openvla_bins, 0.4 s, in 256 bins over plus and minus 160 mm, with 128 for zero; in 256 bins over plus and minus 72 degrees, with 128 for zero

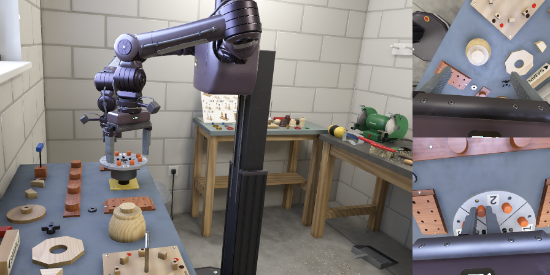R -369 74 1346, -7 97 25, -31 -26 92, 16. L -214 46 979, -7 97 24, -64 14 -76, 110. Base. Camera 552, 7 -97 -25

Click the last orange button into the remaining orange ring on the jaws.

128 135 130 128 128 128 0 128 128 128 128 128 128 255 128 128 128
